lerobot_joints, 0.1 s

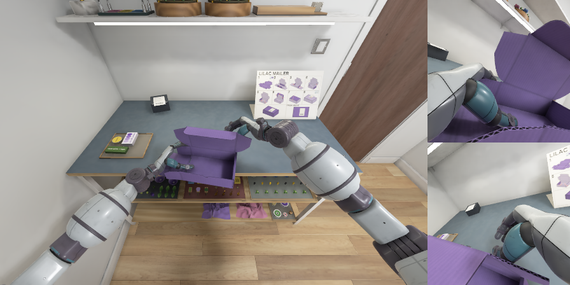R joints 52 40 -34 110 55 -47 60, 728 -62 963, 3 78 -62, 100 -3 1, 19, tips 22 41 152, 30 79 154, 6 82 154. L joints 31 39 -28 98 128 -16 -34, 697 123 847, 23 -90 -38, -91 -6 -41, 92, tips 37 -4 154, 30 -117 154, 6 -116 155. Torso joints 482. Base. Head 0 45. Camera 194 0 1448, 71 0 -71, 0 -100 0
{"right_j1.pos": 51.5, "right_j2.pos": 40.4, "right_j3.pos": -34.4, "right_j4.pos": 110.2, "right_j5.pos": 54.6, "right_j6.pos": -47.1, "right_j7.pos": 60.3, "right_grip.pos": 16, "right_thumb_x.pos": 22.1, "right_thumb_y.pos": 41.0, "right_thumb_z.pos": 152.0, "right_index_x.pos": 29.9, "right_index_y.pos": 79.3, "right_index_z.pos": 153.7, "right_middle_x.pos": 5.9, "right_middle_y.pos": 81.7, "right_middle_z.pos": 153.9, "left_j1.pos": 31.2, "left_j2.pos": 39.3, "left_j3.pos": -27.8, "left_j4.pos": 98.2, "left_j5.pos": 127.8, "left_j6.pos": -16.4, "left_j7.pos": -33.9, "left_grip.pos": 77, "left_thumb_x.pos": 37.4, "left_thumb_y.pos": -3.8, "left_thumb_z.pos": 153.9, "left_index_x.pos": 30.0, "left_index_y.pos": -116.6, "left_index_z.pos": 154.4, "left_middle_x.pos": 5.6, "left_middle_y.pos": -116.2, "left_middle_z.pos": 154.7, "t1.pos": 481.6, "forward.pos": 0.0, "left.pos": 0.0, "turn_left.pos": 0.0, "pan.pos": 0.1, "tilt.pos": 44.9}

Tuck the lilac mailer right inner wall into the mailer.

{"right_j1.pos": 51.7, "right_j2.pos": 40.3, "right_j3.pos": -34.4, "right_j4.pos": 110.1, "right_j5.pos": 54.6, "right_j6.pos": -47.1, "right_j7.pos": 60.2, "right_grip.pos": 13, "right_thumb_x.pos": 21.1, "right_thumb_y.pos": 43.0, "right_thumb_z.pos": 153.0, "right_index_x.pos": 29.6, "right_index_y.pos": 77.4, "right_index_z.pos": 154.4, "right_middle_x.pos": 5.9, "right_middle_y.pos": 77.7, "right_middle_z.pos": 154.9, "left_j1.pos": 30.6, "left_j2.pos": 37.9, "left_j3.pos": -26.6, "left_j4.pos": 97.2, "left_j5.pos": 127.5, "left_j6.pos": -17.6, "left_j7.pos": -36.1, "left_grip.pos": 82, "left_thumb_x.pos": 21.4, "left_thumb_y.pos": 2.1, "left_thumb_z.pos": 154.0, "left_index_x.pos": 29.8, "left_index_y.pos": -116.3, "left_index_z.pos": 154.4, "left_middle_x.pos": 5.5, "left_middle_y.pos": -116.2, "left_middle_z.pos": 154.7, "t1.pos": 481.1, "forward.pos": 0.0, "left.pos": 0.0, "turn_left.pos": 0.0, "pan.pos": 0.0, "tilt.pos": 44.9}
